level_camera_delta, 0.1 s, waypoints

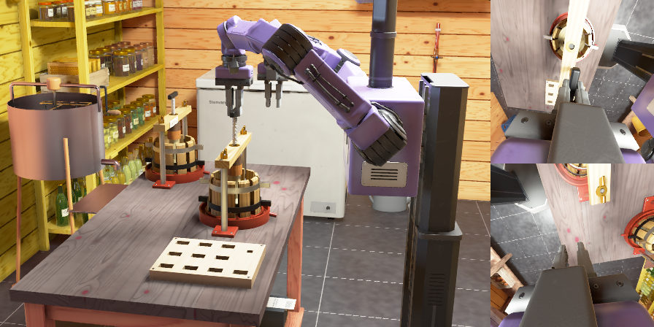R 89 411 2044, 0 100 0, -98 0 21, 21. L -28 383 1786, 1 100 -1, 98 -1 -19, 14. Base. Camera 712, 0 28 96, 100 0 0

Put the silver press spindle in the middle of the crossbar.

R500500500500500500500 L491500548501499501486 B500500501
